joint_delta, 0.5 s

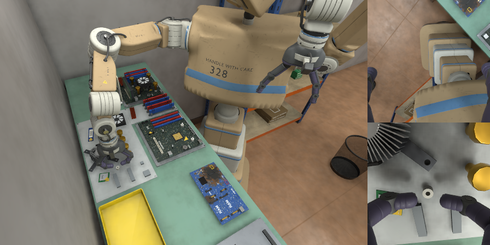R joints 103 33 -127 75 -63 17 8, 464 -353 15, 0 0 -100, -57 82 0, 24, tips 0 -21 130, 0 20 131. L joints 161 17 -111 108 -69 63 -90, 279 153 352, 0 0 -100, 0 -100 0, 126, tips 0 75 146, 0 -74 147. Torso joints 457. Base. Camera 837 1 719, -68 -18 -71, -29 96 3

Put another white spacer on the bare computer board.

R474493499483517492497490t500505500i500495500 B500500500
